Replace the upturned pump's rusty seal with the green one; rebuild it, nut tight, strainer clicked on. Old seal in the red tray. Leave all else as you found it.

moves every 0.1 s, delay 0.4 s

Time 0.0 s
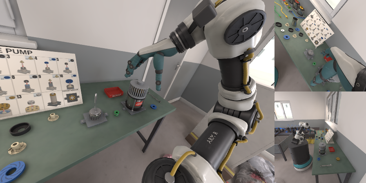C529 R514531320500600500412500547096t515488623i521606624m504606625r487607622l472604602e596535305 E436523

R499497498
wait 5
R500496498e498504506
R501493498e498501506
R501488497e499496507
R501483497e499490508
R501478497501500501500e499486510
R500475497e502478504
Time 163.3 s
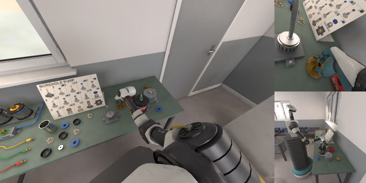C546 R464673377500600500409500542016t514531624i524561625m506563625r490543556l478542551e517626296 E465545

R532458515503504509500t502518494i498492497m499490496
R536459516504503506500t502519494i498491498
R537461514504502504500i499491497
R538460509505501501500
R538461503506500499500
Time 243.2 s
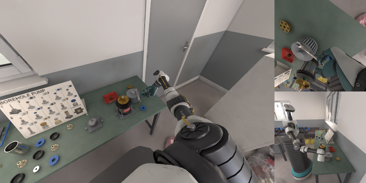C546 R515652387407516466514599509021t515529625i523565625m506565625r490540566l478539560e556603320 E465545

hold
hold
hold
R498507498
R497516497
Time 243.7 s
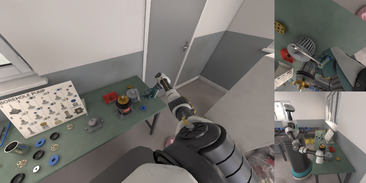C546 R517654386406512470512599503021t515529625i523565625m506565625r490540566l478539560e558604318 E465545

R491518495
R487512494
R483506492500500500500
R484501492
R489498494
R494498496
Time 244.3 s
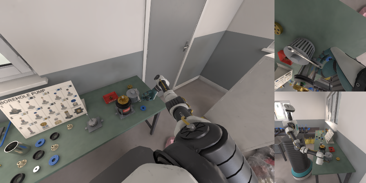C546 R514661385406512469512599504021t515529625i523565625m506565625r490540566l478539560e554606319 E465545

hold
hold
hold
R500497498t500506500i500495500m500495500
hold
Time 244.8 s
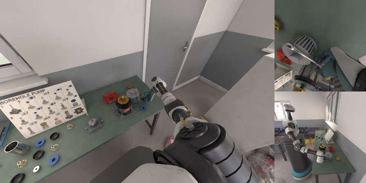C546 R509662383406512469512599503021t515529625i523565625m506565625r490540566l478539560e553608317 E465545

Rt500506500i500495500m500495500
Rt500505500i500495500m500495500
Rt500505500i500495500m500495500
Rt500505500i500494500m500495500
Rt499505500i500494500m500495500
Rt500501499i500497499m500499499
